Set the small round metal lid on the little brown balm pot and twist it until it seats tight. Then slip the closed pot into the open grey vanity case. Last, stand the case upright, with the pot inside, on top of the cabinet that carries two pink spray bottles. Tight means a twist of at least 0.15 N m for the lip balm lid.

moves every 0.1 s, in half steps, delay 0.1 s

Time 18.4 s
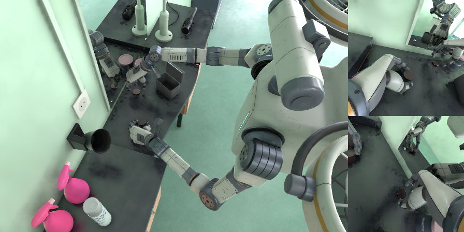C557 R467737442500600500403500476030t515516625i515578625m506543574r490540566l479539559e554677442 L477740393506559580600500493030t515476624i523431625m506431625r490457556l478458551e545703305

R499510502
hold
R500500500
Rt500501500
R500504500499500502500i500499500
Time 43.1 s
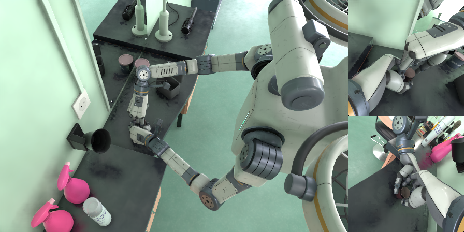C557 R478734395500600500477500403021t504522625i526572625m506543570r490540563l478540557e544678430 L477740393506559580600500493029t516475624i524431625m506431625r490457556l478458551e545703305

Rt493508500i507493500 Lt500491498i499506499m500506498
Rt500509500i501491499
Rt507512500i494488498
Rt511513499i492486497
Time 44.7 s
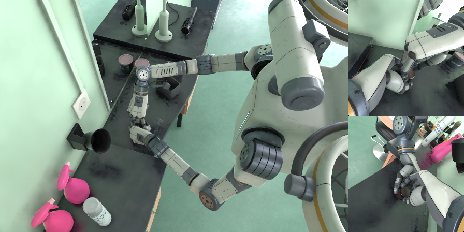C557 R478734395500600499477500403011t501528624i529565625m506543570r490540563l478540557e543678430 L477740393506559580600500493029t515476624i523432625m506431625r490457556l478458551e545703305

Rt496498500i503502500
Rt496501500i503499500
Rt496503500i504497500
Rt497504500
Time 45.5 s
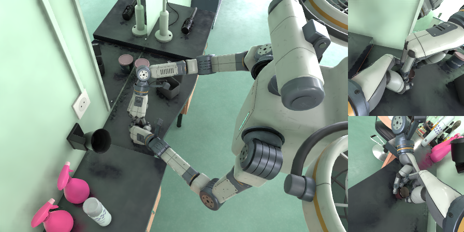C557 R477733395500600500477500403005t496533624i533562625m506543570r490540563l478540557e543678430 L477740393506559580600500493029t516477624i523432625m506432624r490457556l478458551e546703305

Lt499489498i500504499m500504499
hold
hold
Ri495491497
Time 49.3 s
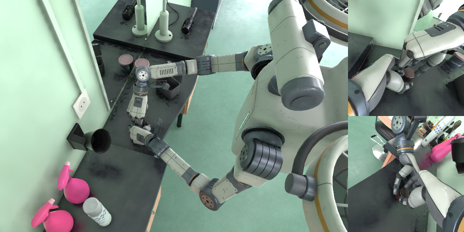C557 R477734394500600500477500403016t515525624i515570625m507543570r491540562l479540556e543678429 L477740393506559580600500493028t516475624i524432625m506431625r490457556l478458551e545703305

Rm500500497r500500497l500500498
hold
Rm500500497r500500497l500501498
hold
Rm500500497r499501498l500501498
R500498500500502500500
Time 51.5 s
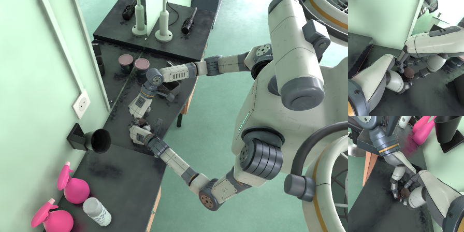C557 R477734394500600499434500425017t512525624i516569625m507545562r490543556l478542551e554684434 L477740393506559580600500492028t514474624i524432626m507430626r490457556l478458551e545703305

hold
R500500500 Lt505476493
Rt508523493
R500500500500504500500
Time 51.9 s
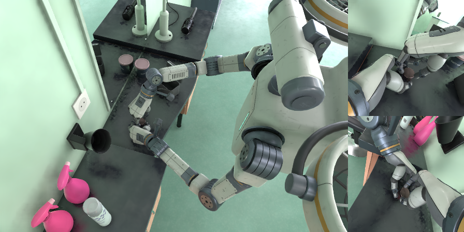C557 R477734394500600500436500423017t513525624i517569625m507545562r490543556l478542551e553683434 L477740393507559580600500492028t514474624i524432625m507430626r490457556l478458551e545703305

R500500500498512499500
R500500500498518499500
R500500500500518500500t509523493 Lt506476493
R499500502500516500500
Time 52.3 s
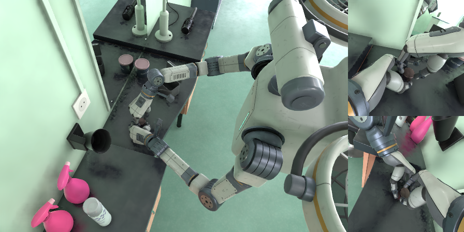C557 R477734394500600499430499428017t513525624i517569625m507545562r490543556l478542551e554684434 L477740393507559580600500492028t514474624i524432625m507430626r490457556l478458551e545703305

hold
hold
Rt498519494i501481493
Lt499475492i498516495m499513495
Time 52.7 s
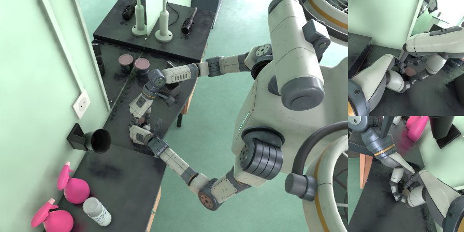C557 R477733394500600499426499432006t524534622i517563624m507545562r490543556l478542551e555685434 L477740394507560580600500492028t520474624i523431626m507432625r490457556l478458551e545703305

R499500502500500500500t494514495i502484494
Rt494507498
Ri502490497 Lt496475492m499511496
R500502506t495504499
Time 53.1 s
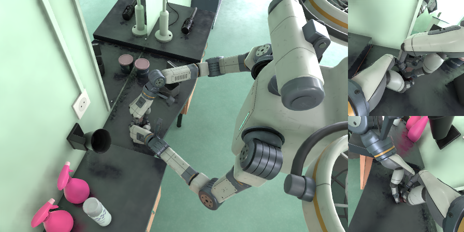C557 R477733393500600498426499432000t523546619i517555622m507545562r490543556l478542551e555685434 L477740394507559580600500492028t521475624i523431626m506433624r490457556l478458551e545703306

Rt495506498i502488496
Rt495502500i501492498m500500502r500500501 Lt495475492
Rt493488503i499505501m500500504r500500503l501498503
Rt493473505i498519503m500500507r500498508l500499505
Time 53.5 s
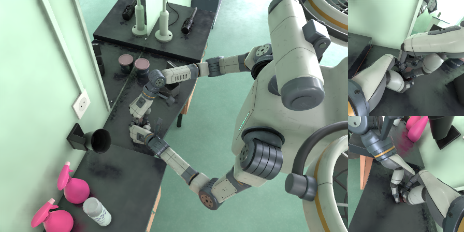C557 R477733393500600498426499432000t523546619i517555623m507545563r490543556l478542551e555685434 L477740394507559580600500492028t519475624i523431626m506433624r490457556l478458551e545703306

Rt492469505i498523503m500499506r500498506l501498507
Rt491467504l500499505
Rt490475501m499499505r500500502l501499503
Rt497492500m499500505r500500502 Li499513496
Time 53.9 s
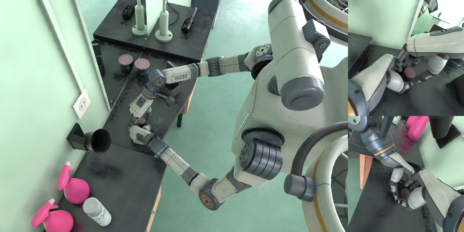C557 R477733394500600498426499432034t514512624i516577626m507544570r490541563l479539558e555685434 L477740393506559580600500492028t514475624i523433625m506432625r490457556l478458551e545703305

Rt500502500i499502499l500500501
Rt502507500i499503499r500500502
hold
R500500500502492501500
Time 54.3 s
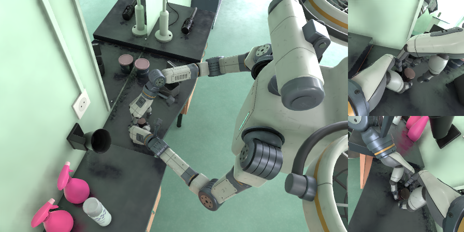C557 R477733394500600498426499432032t514513624i515577625m506544574r490541565l478539559e555685434 L477740393507559580600500492028t514475624i523433625m506431625r490457556l478458551e545703305

R499502502502480501500i499503500 L502500501
R499502502503472499500i499503500
R499500502501468498500
R500500500500468500500
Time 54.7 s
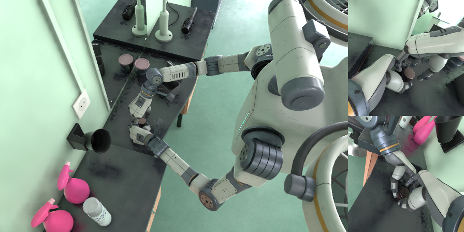C557 R477734394500600500438500422032t515515624i515579625m506544574r490541566l478539559e553683434 L477740393507559580600500492028t514475624i523433625m506431625r490457556l478458551e545703305

R500500500500468500500
R500500500501468498500i500499500
R500500500501468498500
R500500500500476500500i501498500
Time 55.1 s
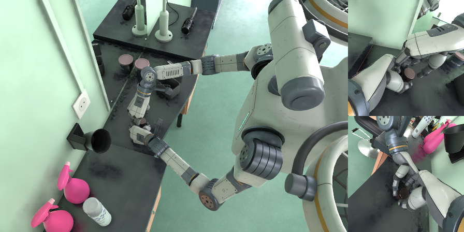C557 R477734394500600500461500408032t515515624i514580625m506544574r490541566l478539559e547680432 L477740393506559580600500492028t514475624i523433625m506431625r490457556l478458551e545703305

Lt502474492
hold
hold
R500502500t501505500i500495500
R499504502
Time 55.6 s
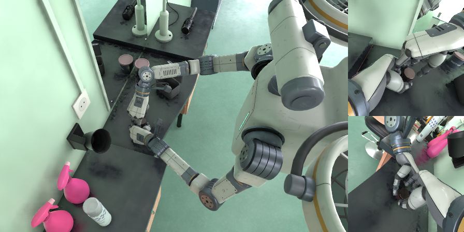C557 R477734394500600500466500406031t515515624i515578625m506544574r490541566l478539559e546680431 L477740393506559580600500492028t514475624i523433625m506431625r490457556l478458551e545703305

Rt500505500
Rt500504500i500496500
Rt500504500
Rt500504500i500496500 Lt503474492
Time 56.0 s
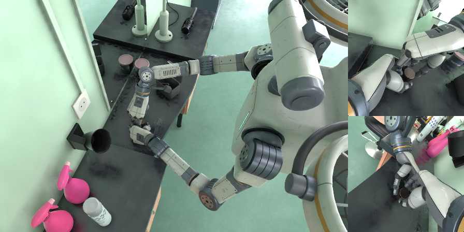C557 R477734394500600500465500406023t515521624i516573625m506544574r490541566l478539559e546680431 L477740393506559580600500492028t514475624i523433625m506431625r490457556l478458551e545703305

Rt500499500i500496500
hold
Rt500501500i499500500
Rt501511498i501492498m500500499r500500499l500500499
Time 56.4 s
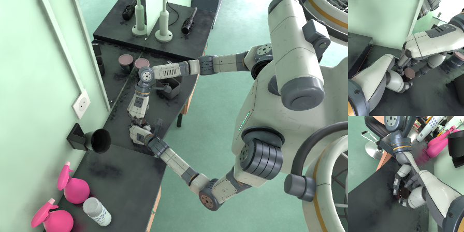C557 R477734394500600500465500406022t515520624i516570625m506544574r490541566l478539559e546680431 L477740393506559580600500492028t514475624i523433625m506432625r490457556l478458551e545703305

Rt502520496i502484496m500500497r500500497l501500497
Rt502525493i503478493
Rm500500497r500500497
Rt502524493i503478493m500500497r500500497l501500498
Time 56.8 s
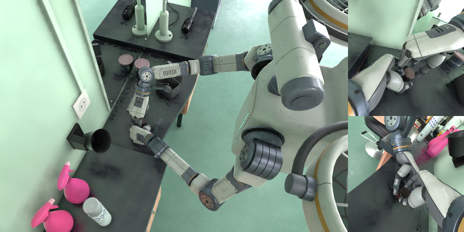C557 R477734395500600500465500406018t515524624i516569625m506544572r490541563l479539557e546680431 L477740393506559580600500492028t514475624i523433625m506431625r490457556l478458551e545703305

Rt501517496i501484496m500500497l500500498
Rt501510498i500490498m500500497r499500497l500500498
Rm501500497r499500497l500500498
Rm501500497l500501498
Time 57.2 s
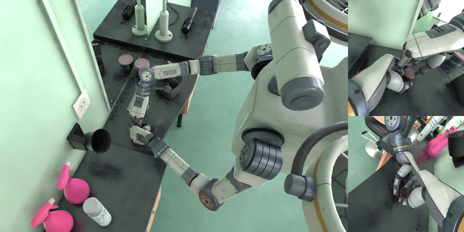C557 R477734395500600500465500406018t515524624i515570625m506544568r490540560l479540555e546680431 L477740393506559580600500492028t514475624i523433625m506431625r490457556l478458551e545703305

Rm500500497r500501497l500501498
hold
Rt501512498m500500497l500501498
Ri501489497m500501498r500501499
Rt501513497r500502499l500501499 Lt504474491
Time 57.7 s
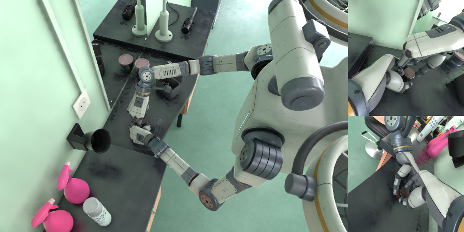C557 R477734395500600500465500406019t515523624i515569625m506544564r490541557l478541552e546680431 L477740393506559580600500492028t514475624i523433625m506431625r490457556l478458551e545703305

Ri502488497
Rt501514497
Ri502487497
Rt502515497
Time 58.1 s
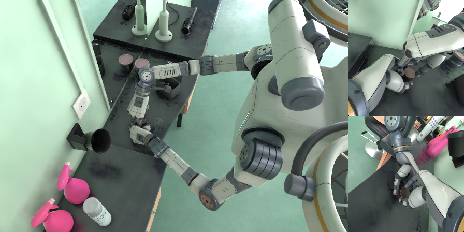C557 R477734395500600500465500406019t515523624i515569625m506545563r490543556l478542551e546680431 L477740393506559580600500492028t515475624i523432625m506432625r490457556l478458551e545703305

hold
R501500498500508500500
R501500498500516500500
R500500500500518500500
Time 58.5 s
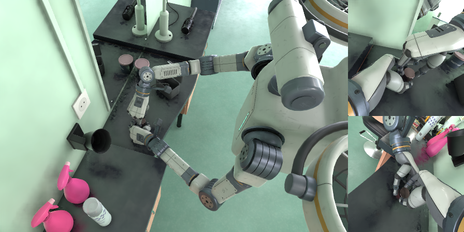C557 R477734394500600500462500408019t514523624i515569625m506545563r490543556l478542551e547680431 L477740393506559580600500492028t515475624i523432625m506432625r490457556l478458551e545703305

R501502498500518500500t503516496i502485497
R500502500500518500500t504519495i502483496
R500500500500520500500t504522494i502481494
R500500500500520500500t505524493i502479493
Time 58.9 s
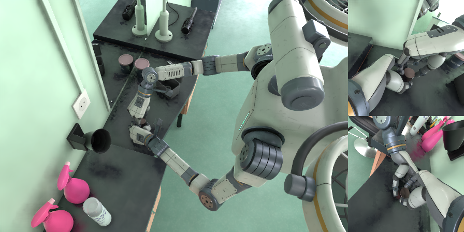C557 R477734394500600500450500414018t513524624i516569625m506545563r490543556l478542551e549682433 L477740393507559580600500492028t515475624i523432625m506431625r490457556l478458551e545703305

R500500500499518502500t506524493i503478493
R500500500499514502500
R500502500500510500500
R498500499500508500500
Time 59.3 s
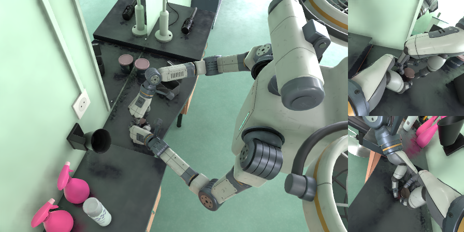C557 R477734394500600500440500420017t512524624i517568625m506545563r490543556l478542551e552683434 L477740394507559580600500492028t514475624i524432625m506431625r490457556l478458551e545703305

R500500500500506500500t508524493
R500500500500506500500
R500500500500506500500
R498500499500508500500
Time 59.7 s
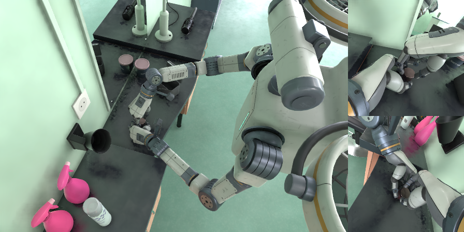C557 R477734394500600500436500423017t512524624i517568625m506545563r490543556l478542551e553684434 L477740394507559580600500492028t514474624i524432625m506431625r490457556l478458551e545703305

R498500499500508500500t510524493i501479493
R500500500500508500500
R500500500500500500500 L500500500500500500500
Lt505476493i498515496m499515495
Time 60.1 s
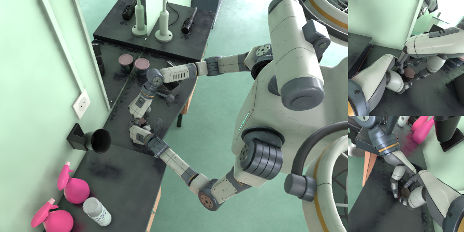C557 R477734394500600500433500426017t514524624i517568625m506545563r490543556l478542551e554684434 L477740394507559580600500492028t514474624i524432625m506430625r490457556l478458551e545703305

hold
hold
Rt499521493i502479493
Rt498518495i502482495
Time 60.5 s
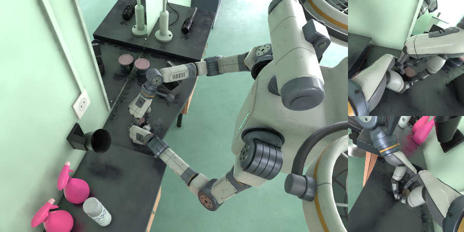C557 R477734394500600499434500425004t524534622i516561623m506545563r490543556l478542551e553684434 L477740394507559580600500491028t518474624i523430626m505432625r490457556l478458551e544703305

Rt497502500i500498500 Lt499476492m500512495
Rt498491502i500507502
Rt499489502i500509501
Rt498488502i500510501
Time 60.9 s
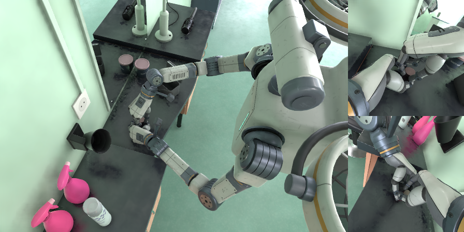C557 R477734394500600499434500425006t524534622i516563624m506545563r490543556l478542551e553684434 L477740394507559580600500492028t518474624i523430626m506432625r490457556l478458551e544703305

Rt494486501i499512500m500499504r500499504l500499503
Rt492488500i499510500m500500506
Rt494493500i499505500m500500506r500498507l501498506
Rt496498500m500500506 Lt499475492m500512496
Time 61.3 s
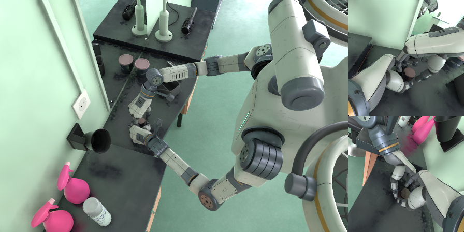C557 R477734394500600500434500425029t517516624i516576625m506545568r490542560l478540554e553684434 L477740393507559580600500492028t517475624i523432626m506432625r490457556l478458551e545703305

Ri499500501m500499505r500500503l500500503
R500500500500498500500m500499504r500500502l500500502
R499500502500488500500r500500502l500500502
R497502503502476501500m500500501l501499502
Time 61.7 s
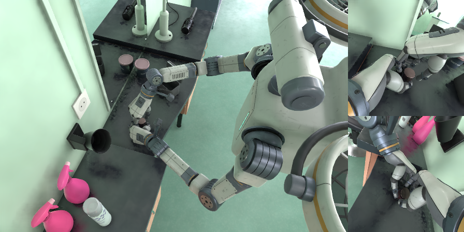C557 R477734394500600500436500424028t515517624i515577626m506544573r490541564l478540558e553684434 L477740393507559580600500492028t514475624i523432626m506431625r490457556l478458551e545703305

R497502501502470501500m500500501r500500502
R499500502500468500500r500499501
R499500502501468498500
R500500500501468498500
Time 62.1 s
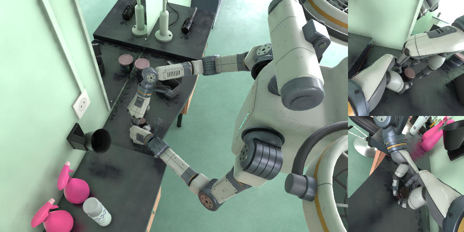C557 R476734395499600500454500411028t515517624i515577626m506543574r490540566l479539560e549682433 L477740394507559580600500492028t514475624i523432626m506431625r490457556l478458551e545703305

R500498500500480500500
R500498500500492500500
hold
hold
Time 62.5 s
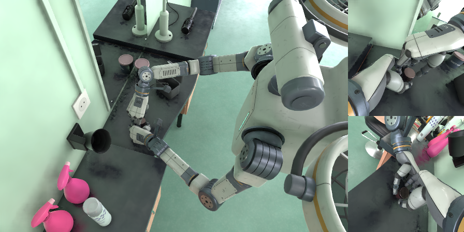C557 R477734395500600500466500406028t515517624i515577626m506543574r490540566l479539560e546680431 L477740394507559580600500492028t514475624i523432626m506431625r490457556l478458551e545703305

Rt499503501i500495500
R499502502t499505501i500494500
Rt500505500i501494500
Rt500506500i500493500
Rt500506500i500493500
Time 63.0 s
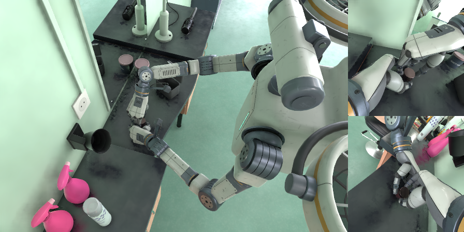C557 R476734395500600500466500406022t515521625i515572626m506543574r490540566l479539560e546680431 L477740394507559580600500492028t514475624i523432626m506431625r490457556l478458551e545703305

Rt500501499i500497499 Lt503475492
Rt501509498i502489497m500500499r500500499l500500499
Rt502518495i503481494m500500497r500500497l500500497
Rt502524493i503477492l501500497
